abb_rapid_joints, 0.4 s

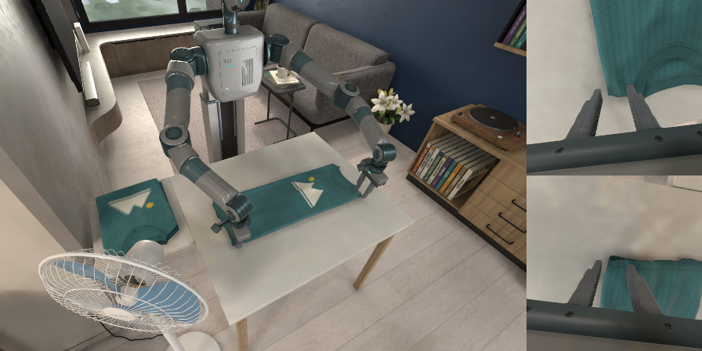R joints 74 27 -86 49 -94 87 -65, 725 -305 36, -19 1 -98, -98 6 19, 44. L joints 75 24 -86 39 84 -84 -78, 761 322 37, -12 1 -99, -99 6 12, 44. Torso joints 702. Base. Camera 1283 -526 968, -62 37 -70, 48 87 3
T_ROB_R: MoveAbsJ [74.0,26.8,-86.4,48.8,-93.9,87.5,-64.8], vmax, fine, tool0;
T_ROB_R: g_MoveTo 43.9;
T_ROB_L: MoveAbsJ [74.7,23.5,-85.7,39.4,83.8,-84.5,-77.5], vmax, fine, tool0;
T_ROB_L: g_MoveTo 43.8;
Set_torso [702.0];
Set_base [0.0,0.0,0.0];

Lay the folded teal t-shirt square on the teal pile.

T_ROB_R: MoveAbsJ [77.2,30.5,-85.8,57.7,-94.1,88.9,-62.8], vmax, fine, tool0;
T_ROB_R: g_MoveTo 47.9;
T_ROB_L: MoveAbsJ [78.4,28.9,-87.2,51.5,85.4,-85.9,-67.5], vmax, fine, tool0;
T_ROB_L: g_MoveTo 47.7;
